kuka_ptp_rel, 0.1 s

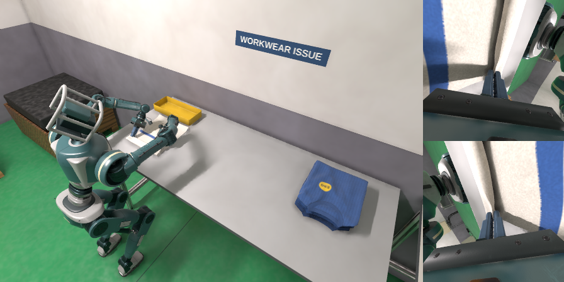R joints 97 13 -118 59 142 -108 -48, 425 -103 831, -75 0 -66, 66 0 -75, 4. L joints 99 21 -120 68 139 -105 -50, 417 147 827, -72 0 -69, -69 0 72, 4. Torso joints 259. Base. Camera -340 -1067 1923, 62 43 -66, 58 -82 0

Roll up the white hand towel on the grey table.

R: GRIP(19.2)
L: PTP_REL {A1 -0.04, A2 -0.16, A3 0.03, A4 -0.33, A5 0.01, A6 -0.16, A7 -0.09}
L: GRIP(0.4)
